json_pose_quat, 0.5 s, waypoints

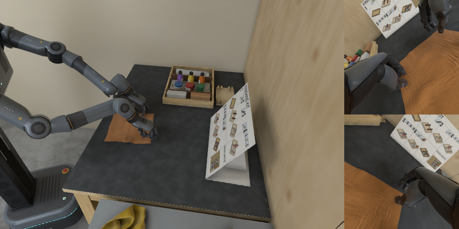R 718 -297 851, -1 3 -100, 91 -41 -2, 29, tips 17 26 124, 26 72 125, 6 71 125, -13 40 67. L 719 -97 841, -1 -3 -100, -91 41 0, 16, tips 17 -33 124, 25 -63 125, 6 -67 126, -13 -40 67. Base. Camera 571 -1111 1679, 25 73 -64, 95 -31 1
{"right": {"position": [0.718, -0.297, 0.851], "rotation": [0.013, -0.840, -0.542, -0.004], "gripper": 0.029, "thumb": [0.017, 0.026, 0.124], "index": [0.026, 0.072, 0.125], "middle": [0.006, 0.071, 0.125], "ring": [-0.013, 0.040, 0.067]}, "left": {"position": [0.719, -0.097, 0.841], "rotation": [0.012, 0.542, -0.840, 0.008], "gripper": 0.016, "thumb": [0.017, -0.033, 0.124], "index": [0.025, -0.063, 0.125], "middle": [0.006, -0.067, 0.126], "ring": [-0.013, -0.040, 0.067]}, "base": [0.000, 0.000, 0.000]}

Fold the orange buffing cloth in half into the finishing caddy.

{"right": {"position": [0.670, -0.278, 0.861], "rotation": [0.013, -0.842, -0.539, -0.011], "gripper": 0.043, "thumb": [0.017, 0.017, 0.124], "index": [0.026, 0.076, 0.125], "middle": [0.006, 0.076, 0.124]}, "left": {"position": [0.706, -0.089, 0.860], "rotation": [0.014, 0.540, -0.841, 0.015], "gripper": 0.041, "thumb": [0.017, -0.017, 0.123], "index": [0.026, -0.077, 0.124], "middle": [0.006, -0.077, 0.124], "ring": [-0.013, -0.040, 0.066]}, "base": [-0.001, 0.000, 0.001]}
